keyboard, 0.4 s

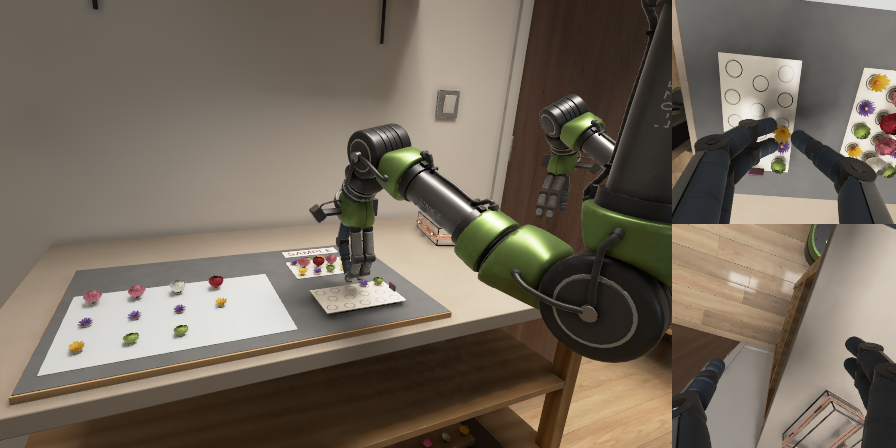R 557 214 953, 0 100 -1, -70 0 -71, 123, tips 0 -71 145, 12 70 146, -12 70 146. L 40 279 667, 0 100 0, -39 0 92, 13, tips 0 16 145, 12 -16 147, -12 -13 147. Base. Camera 337, 1 28 96, 100 -4 0

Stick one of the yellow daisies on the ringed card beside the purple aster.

L> a1 x13
